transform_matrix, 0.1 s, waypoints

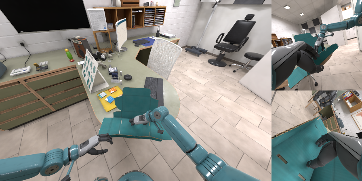R 439 -19 768, 26 2 -97, -1 100 2, 72, tips 15 3 124, 21 90 125, 4 89 125. L 283 151 824, 7 -66 -75, -73 49 -49, 32, tips 15 -24 124, 21 -71 125, 4 -70 125. Base. Camera 145 1 1377, 72 1 -70, 1 -100 0
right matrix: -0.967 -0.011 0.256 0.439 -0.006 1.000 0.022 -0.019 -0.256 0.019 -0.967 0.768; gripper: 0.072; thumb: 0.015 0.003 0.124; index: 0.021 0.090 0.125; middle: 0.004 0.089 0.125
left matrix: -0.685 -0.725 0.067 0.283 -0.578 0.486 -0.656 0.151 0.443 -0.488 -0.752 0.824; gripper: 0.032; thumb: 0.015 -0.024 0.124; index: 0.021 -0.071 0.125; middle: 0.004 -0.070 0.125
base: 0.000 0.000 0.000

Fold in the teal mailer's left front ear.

right matrix: -0.970 -0.004 0.243 0.436 0.004 1.000 0.031 -0.020 -0.243 0.031 -0.970 0.753; gripper: 0.056; thumb: 0.029 0.012 0.125; index: 0.020 0.086 0.125; middle: 0.004 0.090 0.125
left matrix: -0.652 -0.755 0.068 0.284 -0.588 0.447 -0.674 0.155 0.479 -0.479 -0.735 0.824
